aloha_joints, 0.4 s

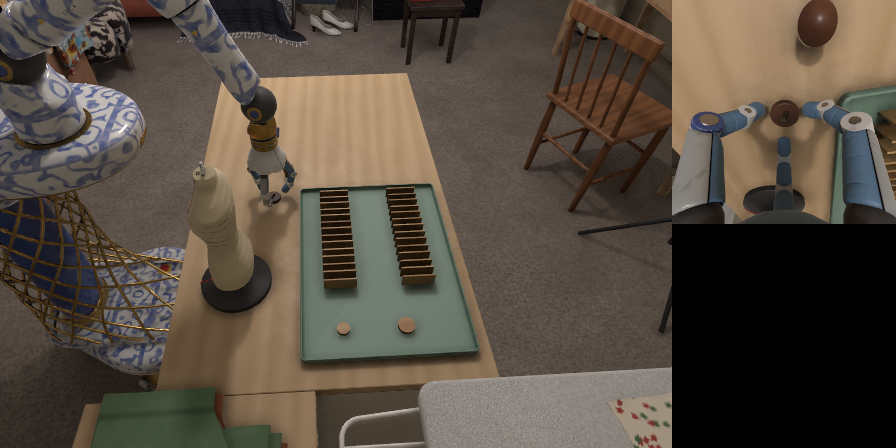R joints 5 53 -4 100 6 28 28, 527 -60 26, -1 0 -100, 76 -65 -1, 50, tips 0 -33 146, 29 16 146, -28 16 147. Torso joints 590. Base. Camera 638 -859 803, 4 66 -75, 100 -7 0
[0.082, 0.917, -0.062, 1.742, 0.107, 0.492, 0.493, 0.35, 0.000, -0.033, 0.146, 0.029, 0.016, 0.146, -0.028, 0.016, 0.147, 0.590, 0.000, 0.000, 0.000]

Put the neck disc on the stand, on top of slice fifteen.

[0.084, 0.944, -0.059, 1.733, 0.109, 0.470, 0.491, 0.35, 0.000, -0.033, 0.147, 0.028, 0.016, 0.146, -0.028, 0.016, 0.147, 0.590, 0.000, 0.000, 0.000]
